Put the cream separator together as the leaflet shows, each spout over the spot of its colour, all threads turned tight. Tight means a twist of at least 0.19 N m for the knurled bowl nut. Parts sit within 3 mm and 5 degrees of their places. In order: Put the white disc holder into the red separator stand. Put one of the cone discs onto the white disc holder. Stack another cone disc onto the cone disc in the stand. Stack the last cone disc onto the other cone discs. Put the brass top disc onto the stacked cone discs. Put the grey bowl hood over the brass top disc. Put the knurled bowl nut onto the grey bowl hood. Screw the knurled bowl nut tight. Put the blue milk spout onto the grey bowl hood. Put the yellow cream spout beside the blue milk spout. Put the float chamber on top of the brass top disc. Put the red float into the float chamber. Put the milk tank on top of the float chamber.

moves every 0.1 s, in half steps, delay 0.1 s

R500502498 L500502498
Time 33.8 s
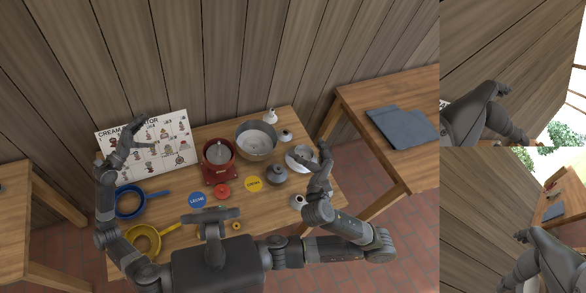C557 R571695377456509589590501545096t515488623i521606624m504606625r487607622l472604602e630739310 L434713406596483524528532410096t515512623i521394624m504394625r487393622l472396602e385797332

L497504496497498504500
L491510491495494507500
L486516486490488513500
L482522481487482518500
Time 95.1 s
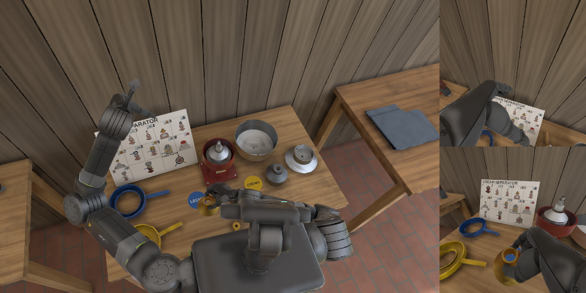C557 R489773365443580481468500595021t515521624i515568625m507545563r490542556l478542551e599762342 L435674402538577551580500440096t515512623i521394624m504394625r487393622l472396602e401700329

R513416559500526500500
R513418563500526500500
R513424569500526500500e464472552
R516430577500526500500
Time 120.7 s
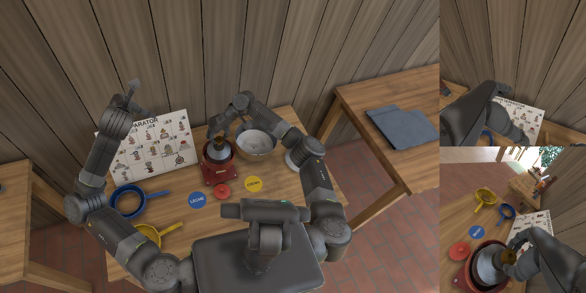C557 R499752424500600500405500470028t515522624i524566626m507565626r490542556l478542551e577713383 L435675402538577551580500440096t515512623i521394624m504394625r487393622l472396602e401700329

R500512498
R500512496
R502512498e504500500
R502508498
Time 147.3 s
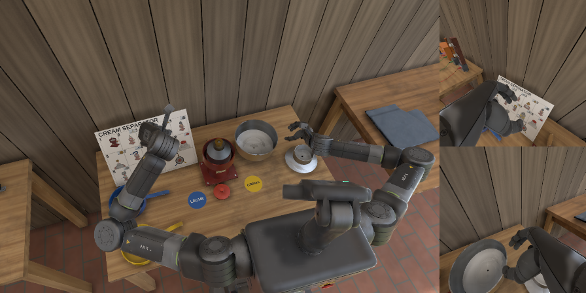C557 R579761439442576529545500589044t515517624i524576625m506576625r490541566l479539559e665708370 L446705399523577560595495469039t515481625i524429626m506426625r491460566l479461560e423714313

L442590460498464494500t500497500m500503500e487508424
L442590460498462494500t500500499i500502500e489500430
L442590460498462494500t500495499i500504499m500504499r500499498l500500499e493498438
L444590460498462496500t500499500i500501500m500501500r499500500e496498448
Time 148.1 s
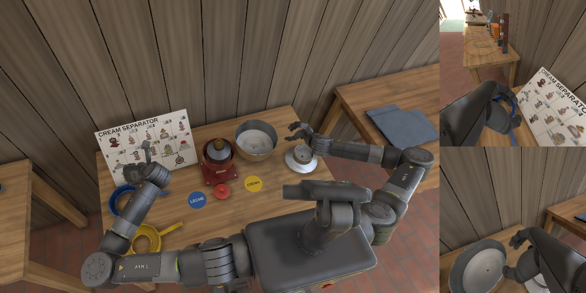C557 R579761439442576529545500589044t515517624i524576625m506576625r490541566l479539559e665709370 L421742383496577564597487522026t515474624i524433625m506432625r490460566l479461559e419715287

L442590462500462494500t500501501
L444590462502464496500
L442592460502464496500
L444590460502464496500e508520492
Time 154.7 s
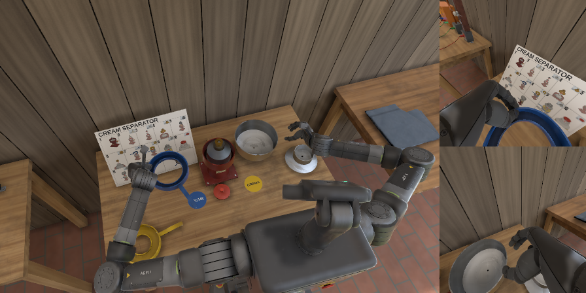C557 R579761439442576529545500589044t515517624i524576625m506576625r490541566l479539559e665708370 L428755394533576556594478475000t515460624i521449624m506448625r490457556l478458551e425728283

L550466540500538500500
L552468542500538500500i501514494
L556470544500538498500
L556474546500538498500
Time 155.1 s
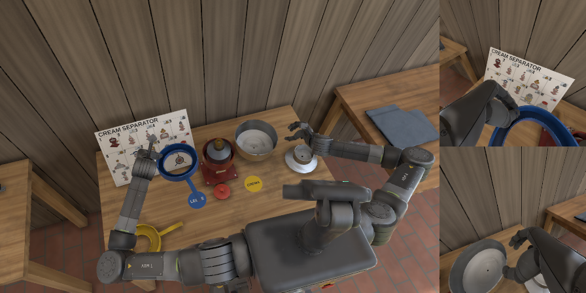C557 R579761439442576529545500589044t515517624i524576625m506576625r490541566l479539559e665708370 L441747404548576543582477448000t518461624i522448625m505449624r490457556l478458551e425729295

L558478546500538500500t505467482i497515493m500513492
L560482547500538500500
L562486547500538498500
L564490549500538498500t503468483
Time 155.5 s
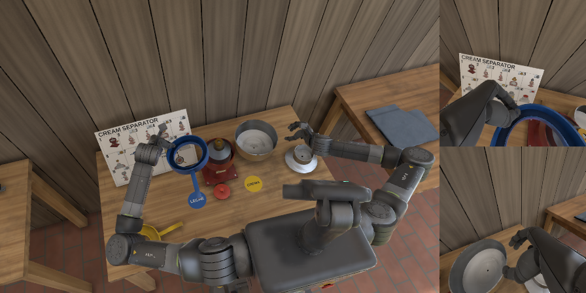C557 R579761439442576529545500589044t515517624i524576625m506576625r490541566l479539559e665708370 L454743413558576528565477427000t519460624i517448625m505450623r490457556l478458551e428731309

L566492551500538500500
L568494553502536500500t501468483i503516492m500511493
L570496555500536500500
L573498557500538500500
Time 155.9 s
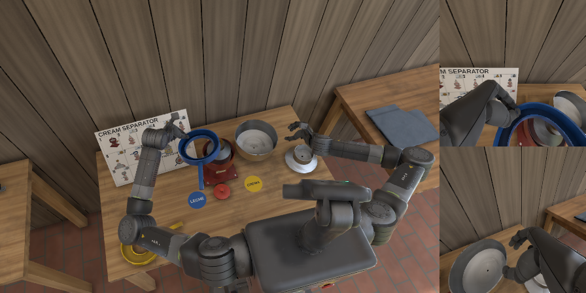C557 R579761439442576529545500589044t515517624i524576625m506576625r490541566l479539559e665708370 L468742424564576511543478412000t518460624i517448624m503451623r490457556l478458551e435731325

L577496561500538500500t500468483i502518492m502510494
L583496562500536500500
L585496562500534500500t499468483i501518492m503509495
L581500561500532500500t498468483i498515493
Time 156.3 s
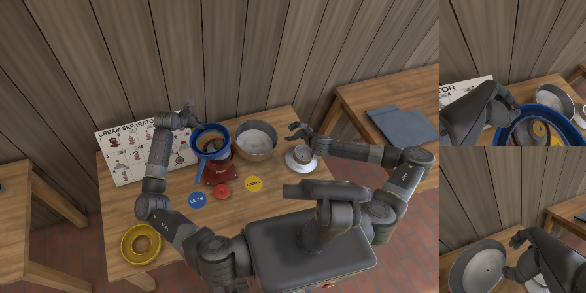C557 R579761439442576529545500589044t515517624i524576625m506576625r490541566l479539559e665708370 L483741435564576496521477405000t519461624i522448625m502451623r490457556l478458551e444729338

L566504549500524500500
L550508534500514500500t498468483i500515493m497513493
L529508519500506500500
Lt500467483i502515493
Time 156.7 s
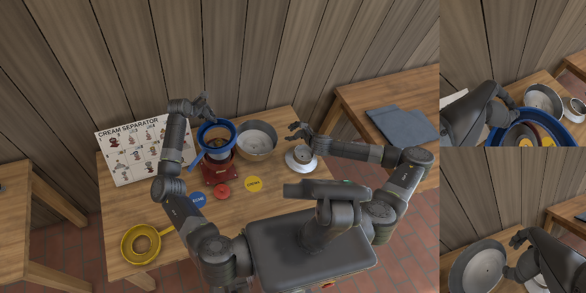C557 R580761439442576529545500589044t515517624i524576625m506576625r490541566l479539559e665708370 L496742444563576486505477403000t516461624i517449624m507449623r490457556l478458551e456724352

hold
hold
Lt500467482i498510495m498515491
Lt503467483i498506497
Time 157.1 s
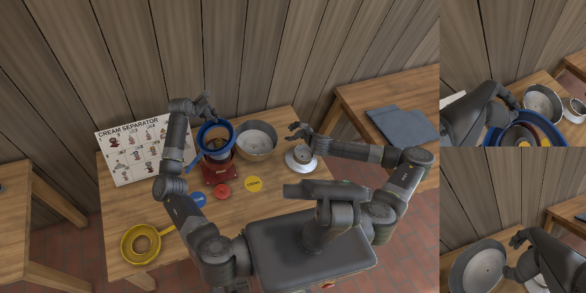C557 R579761439442576529545500589044t515517624i524576625m506576625r490541566l479539559e665708370 L496742444563576486505478403000t510461623i523452624m507447625r490457556l478458551e457724353

Lt507468484m498518489
Lt510469485m499520488
L500500496
Lt511470485i499503499m498521487
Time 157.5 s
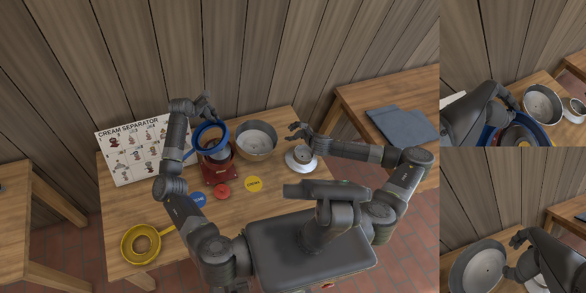C557 R579761439442576529545500589044t515517624i524576625m506576625r490541566l479539559e665708370 L496742444563576486505478403000t507459622i522453623m507445625r490457556l478458551e457724353

hold
Lt512470485m497522486
hold
hold
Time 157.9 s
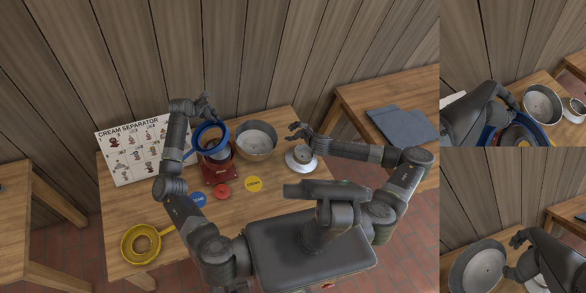C557 R579761439442576529545500589044t515517624i524576625m506576625r490541566l479539559e665708370 L496742444563576486505478403000t508459623i522453623m507445625r490457556l478458551e457724353

L502502498498498504500t513470484i499504498
L506504498498492508500
L508506498496488510500
L508508498497486512500t514470484i499505498m498523485
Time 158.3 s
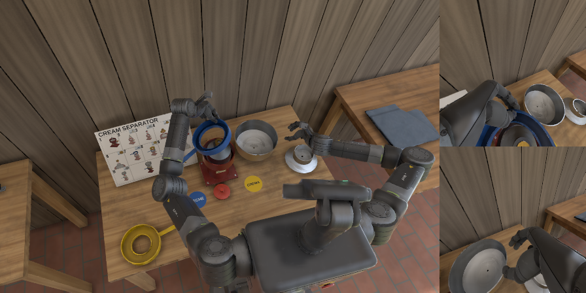C557 R579761439442576529545500589044t515517624i524576625m506576625r490541566l479539559e665708370 L497743444560579488511477403000t509459623i522452624m506445625r490457556l478458551e457724352

L506508498497484514500
L506508498497484516500
L506508498495484516500
L506508500495484516500
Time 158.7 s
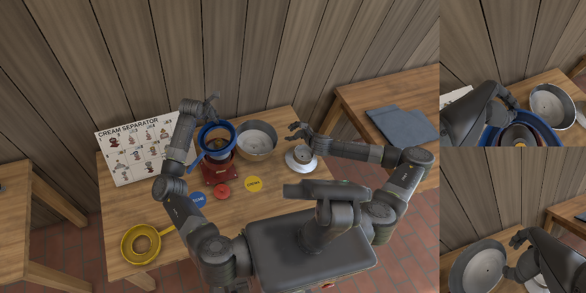C557 R579761439442576529545500589044t515517624i524576625m506576625r490541566l479539559e665708370 L498745444554584492523476406000t510459623i523451624m506446625r490457556l478458551e457724352

L504508498495484514500t514469484i498508497
L504508498497484514500
L504508498497484516500
L502510498495484516500
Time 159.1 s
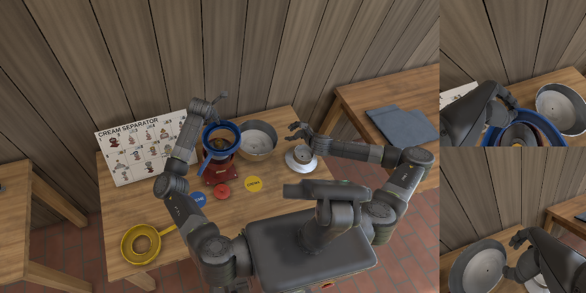C557 R579761439442576529545500589044t515517624i524576625m506576625r490541566l479539559e665708370 L499747445545589495536477410000t511459623i523450625m506446624r490457556l478458551e459724354

L500510498495484514500
L500510498495484514500t513468483i498510495
L502512498495484516500e510490510
L500514498497484516500e510490510
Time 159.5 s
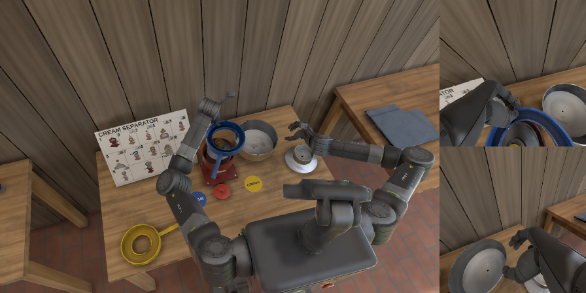C557 R579761439442576529545500589044t515517624i524576625m506576625r490541566l479539559e665708370 L499749445534594497550479416000t513460624i524450625m506447624r490457556l478458551e462722356

L498516498497482516500
L498518498497484514500
L498538498496490508500
L498556498
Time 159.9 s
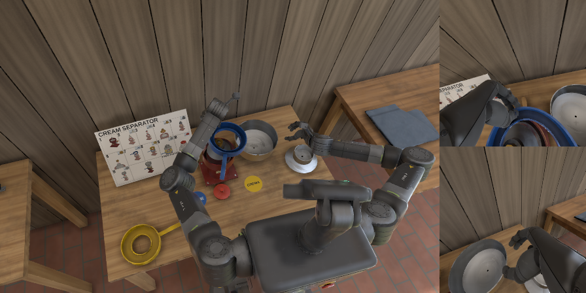C557 R580761439442576529545500589044t515517624i524576625m506576625r490541566l479539559e665708370 L498753445526597499560483422000t513460624i525450625m506447624r490457556l478458551e464721357

L498566496
L500564498
L502554498
L504540498t509469484i495512495
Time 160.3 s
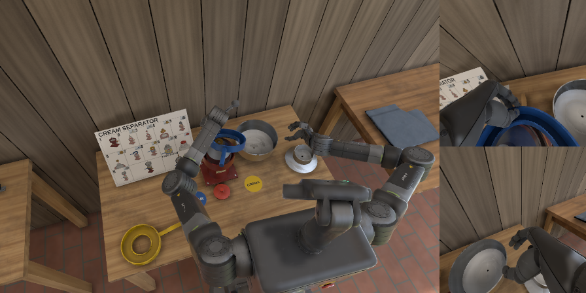C557 R579761439442576529545500589044t515517624i524576625m506576625r490541566l479539559e665708370 L497766445525597498561482423000t516459623i525448625m506448623r490457556l478458551e465726356

L502520498
L500510498t509470484i495514493
hold
hold
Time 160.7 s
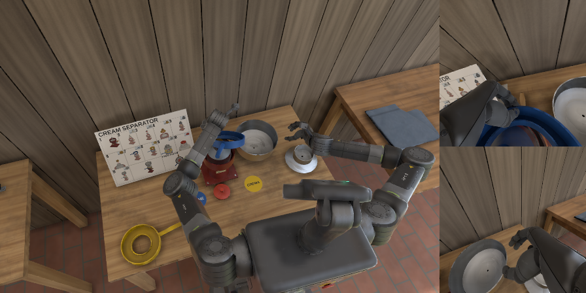C557 R579761439442576529545500589044t515517624i524576625m506576625r490541566l479539559e665708370 L498769445526597498560483422000t516459623i522447625m506448623r490457556l478458551e466728355

Lt508471485m498521486
L500500496
L500486496500502500500
L500476498500508496500
L500474498502514492500
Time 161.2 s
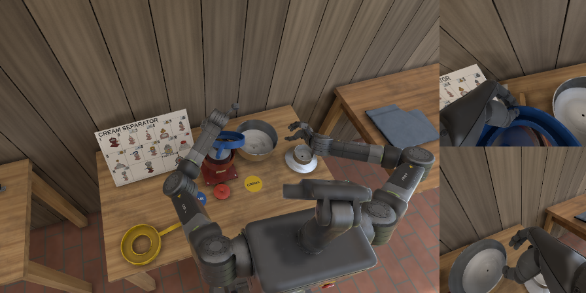C557 R579761439442576529545500589044t515517624i524576625m506576625r490541566l479539559e665708370 L498768445526597497560482422000t516459623i522447625m506448624r490457556l478458551e466728355

L500480498501520488500
L498484498501522488500t507471485
L498486498501522488500e480494493
L500486498503522488500e482494493
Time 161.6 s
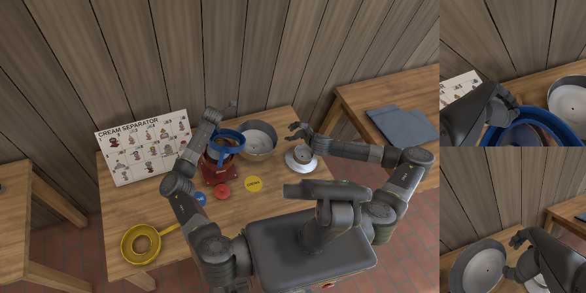C557 R579761439442576529545500589044t515517624i524576625m506576625r490541566l479539559e665708370 L498763445532595494547479415000t517459623i522447625m506449623r490457556l478458551e463727354

L498486498503522488500
L498486500501522488500t505470485i499514494m498518487
L498488500501522488500
L500486500501522488500
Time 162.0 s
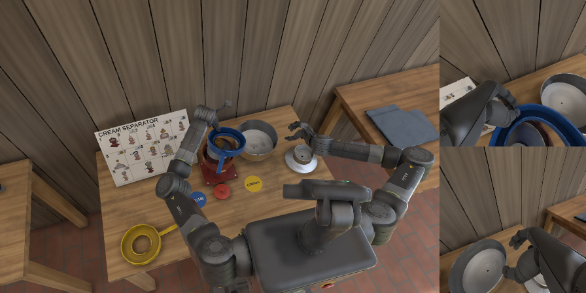C557 R580761439442576529545500589044t515517624i524576625m506576625r490541566l479539559e665708370 L498760445538592490531477408000t517460624i523448625m506450623r490457556l478458551e460726353

L498486498501522488500t503469484i496511496
L500486498501522488500
L500486498499520488500
L500486498500518490500
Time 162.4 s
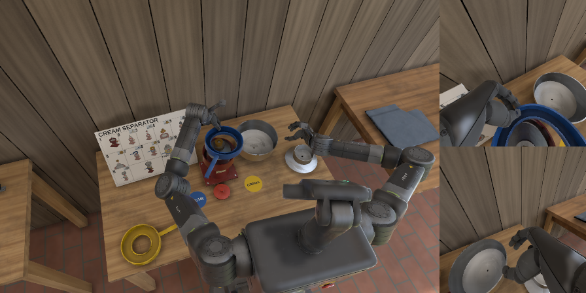C557 R579761439442576529545500589044t515517624i524576625m506576625r490541566l479539559e665708370 L498757445544588484512477403000t518461624i524449625m506450622r490457556l478458551e460724354

L500490498500512494500t502468484i496511495m498517489
hold
L500498498
L500498498500500500500
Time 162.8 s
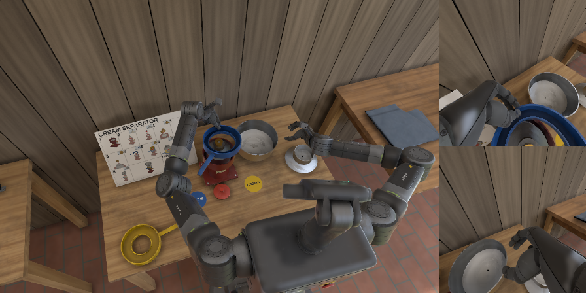C557 R579761439442576529545500589044t515517624i524576625m506576625r490541566l479539559e665708370 L498755445546586481504476403000t517461624i522449625m506450622r490457556l478458551e460724355

Lt502468483
L498502498
L494504498504502500500
L490508498508504500500
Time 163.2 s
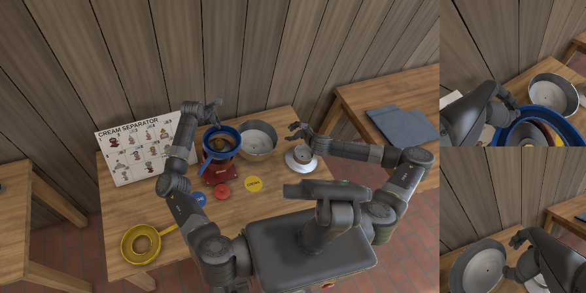C557 R579761439442576529545500589044t515517624i524576625m506576625r490541566l479539559e665708370 L498755445546587481504477403000t517461624i522449625m506450622r490457556l478458551e460724355

L490510498512506499500t501468483m498516489
L492512498514508499500
L496520496512508499500
L498532496510506500500
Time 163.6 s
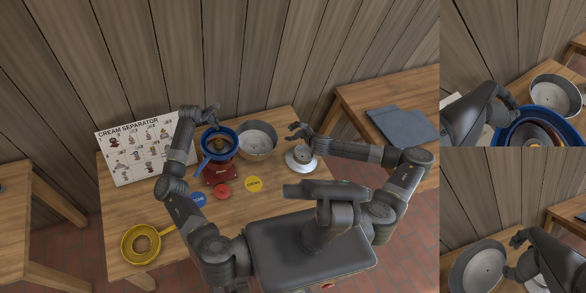C557 R579761439442576529545500589044t515517624i524576625m506576625r490541566l479539559e665708370 L497757445546588486500484401000t517461624i522449625m506450622r490457556l478458551e458726352

L500542498
L500548498
L500544498t500468483
L500536498
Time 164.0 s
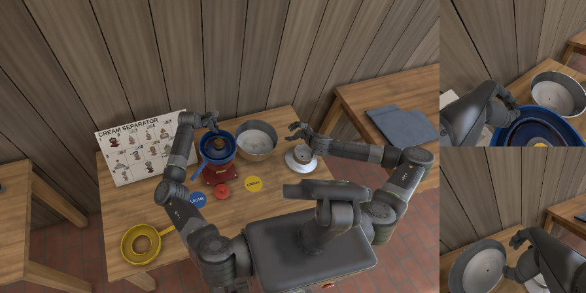C557 R579761439442576529545500589044t515517624i524576625m506576625r490541566l479539559e665708370 L496765445546588489497489401000t516461624i522449625m506450622r490457556l478458551e459731350

L500520498
hold
L498504498500500502500
hold
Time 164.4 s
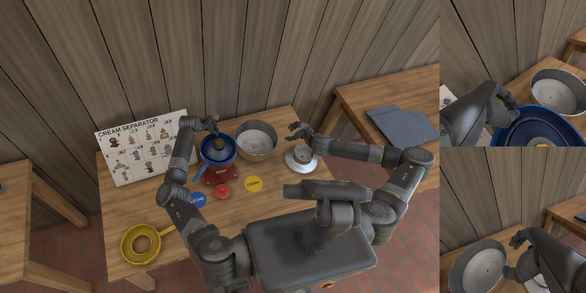C557 R580761439442576529545500589044t515517624i524576625m506576625r490541566l479539559e665708370 L497770445546588489497489401000t516461624i522449625m506450622r490457556l478458551e460732349

Lt499468483m498515490
Lt499483494i499506498m499508496
L498502498t500501500i500501500m500501500
Li500499500m500499500
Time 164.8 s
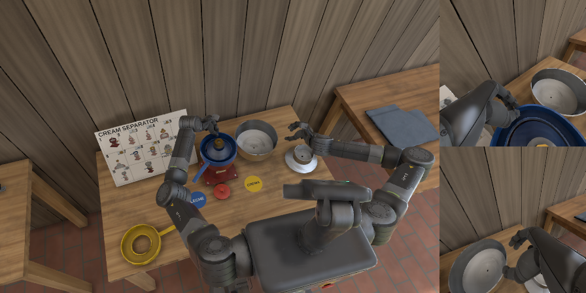C557 R580761439442576529545500589044t515517624i524576625m506576625r490541566l479539559e665708370 L497769445545589489497490401000t516462624i522448625m506450622r490457556l478458551e460732349

L498502498t500501500i500498500m500498500
L498490498t500501499i500498499m500497500
L496470496t500502499i500497499m500497500
L481454487500496500500t499508500i500490500m501490502r500502504l500502502
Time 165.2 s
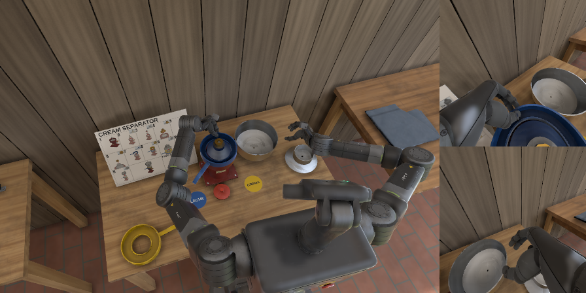C557 R579761439442576529545500589044t515517624i524576625m506576625r490541566l479539559e665708370 L496768445545589489497489401002t516465624i522446625m506448622r490457556l478458551e459732349

L459448470500492500500t499511500i501485500m500484502r500501503l501503503e451488472
L434458451500484498500m500487502r500502507l500502505
L417476435498476498500i501494500
L409498430498470498500m500497501r500500504l500500503
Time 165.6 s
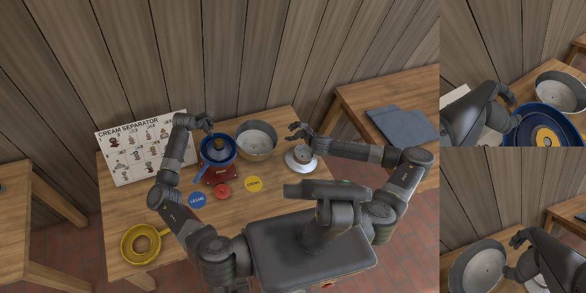C557 R579761439442576529545500589044t515517624i524576625m506576625r490541566l479539559e665709370 L486759438546588493506489401027t515475624i523432625m506433624r490459561l478461555e447731340

L405510432498466500500r500500502
L405518436498464498500r500500502l501500502
L407526442498462498500
L414532444498462498500r500500502l500500502
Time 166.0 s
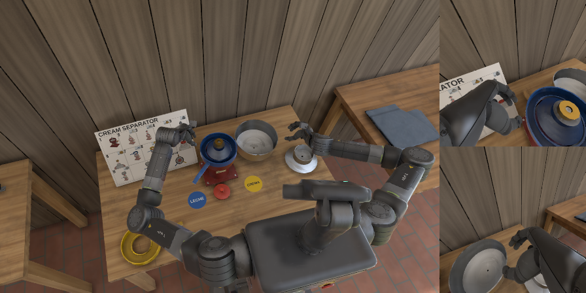C557 R579761439442576529545500589044t515517624i524576625m506576625r490541566l479539559e665709370 L467761425547588504530488405030t515476624i523431625m506431625r490459565l479461558e435733322

L419534441498462498500
L425536437498462498500l500500501e467492421
L433538435498462500500
L439540433498462500500
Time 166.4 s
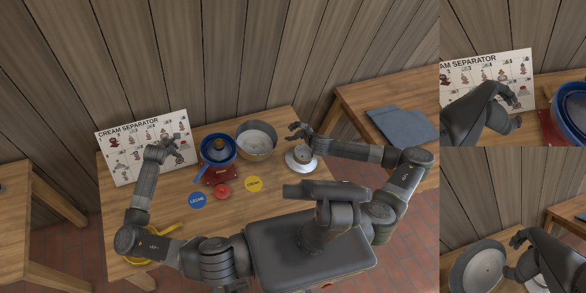C557 R579761439442576529545500589044t515517624i524576625m506576625r490541566l479539559e665709370 L452767415546588514552486416030t515476624i523431625m506431625r490459566l478461559e430733310

L445538432498462498500
L449536428498462498500
L451534426498460498500
L455534426498462498500
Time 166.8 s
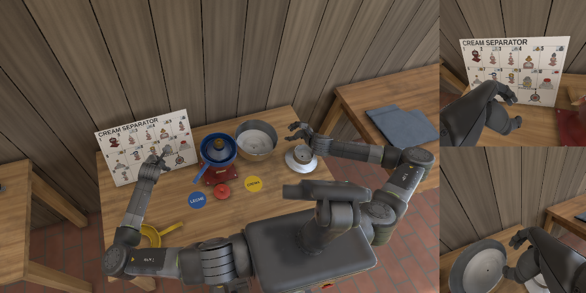C557 R579761439442576529545500589044t515517624i524576625m506576625r490541566l479539559e665709370 L440775401541588525573485433030t515476624i523431625m506431625r490459566l478461560e426731294

L457532426498462498500
L459530424498462496500
L461528422500460496500
L461528420500460498500
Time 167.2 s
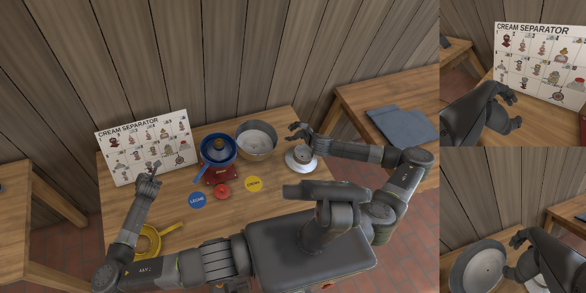C557 R579761439442576529545500589044t515517624i524576625m506576625r490541566l479539559e665709370 L430781386534587535588483456030t515476624i523431625m506431625r490459566l478461560e423725280

L460528418500462498500
L460526416500462498500e487432467
L460526414498462498500e483416481
L460526412498460498500e476388511
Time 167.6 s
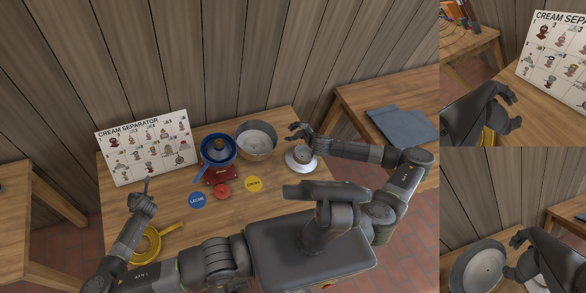C557 R579761439442576529545500589044t515517624i524576625m506576625r490541566l479539559e665709370 L420787367523587544597481485030t515476624i523431625m506431625r490459566l478461560e420709270

L460526410500460496500e478368549
L467522423500466496500
L478512449500478498500
L487506469500486500500
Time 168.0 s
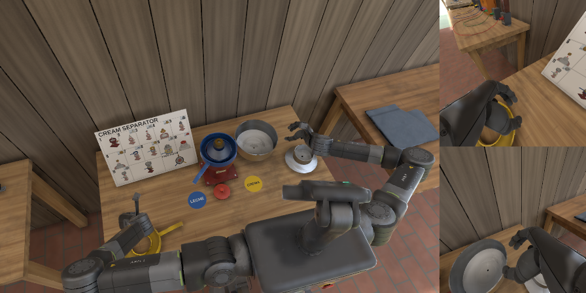C557 R579761439442576529545500589044t515517624i524576625m506576625r490541566l479539559e665709370 L412791350513586549597479510030t515476624i523431625m506431625r490459566l478461560e417689278

L489506474500490500500e502494496
L489506476500492500500e503502484
L489506476500492500500e503504480
Re500500500 L491506478500492500500e503508480
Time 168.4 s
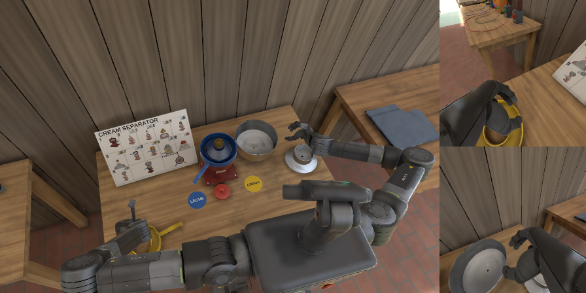C557 R579761439442576529545500589044t515517624i524576625m506576625r490541566l479539559e665708370 L410792345510586550596479516030t515476624i523431625m506431625r490459566l478461560e417688276

Re500502500 L491506478500490500500e503508478
L491508478500490498500e503508480
L491508476500492498500e503506478
L491508476500494500500e503506478
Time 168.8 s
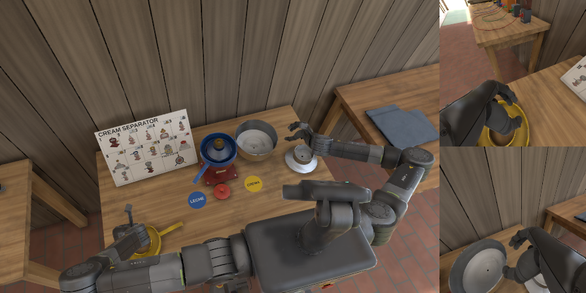C557 R579761439442576529545500589044t515517624i524576625m506576625r490541566l479539559e665708370 L408793341508586550595479522030t515476624i523431625m506431625r490459566l478461560e418689273

Re502504500 L491508476500492500500e505510478
Re500504500 L489506476500492500500e505506478
Re500500500 L491506478500492500500e505506480
Re500498500 L491508476500492500500e505506480
